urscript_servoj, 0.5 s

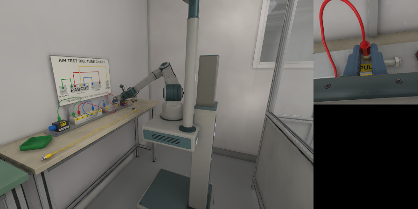R joints 67 65 65 122 14 -42 111, 663 -125 81, 90 -3 -44, -3 -100 1, 15. Torso joints 468. Base. Camera -230 847 376, 42 -87 -25, -90 -43 -1
servoj([1.1629, 1.1426, 1.1413, 2.1237, 0.2523, -0.7373, 1.9295])
rq_move(221)
set_torso([0.468])
set_base([0.000, 0.000, 0.0000])

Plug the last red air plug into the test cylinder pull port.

servoj([1.1502, 1.1843, 1.1209, 2.1107, 0.2223, -0.7492, 1.9274])
rq_move(255)
set_base([0.000, 0.000, 0.0005])
